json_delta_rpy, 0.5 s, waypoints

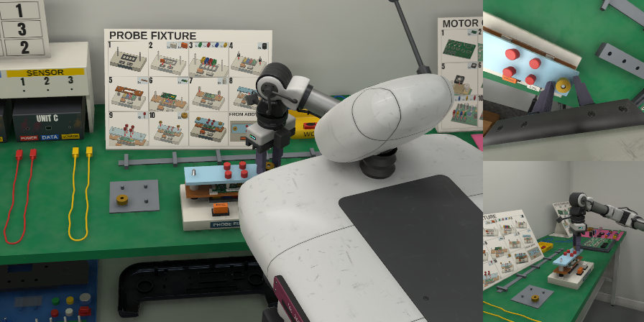R 681 -64 109, 1 -1 -100, 37 -93 1, 39. Camera -642 568 1205, 74 -32 -60, -37 -93 3

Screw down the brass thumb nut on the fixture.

{"arm": {"position": {"x": 0.7, "y": 0.4, "z": -0.1}, "rotation": {"roll": -0.2, "pitch": 0.1, "yaw": 35.5}}}
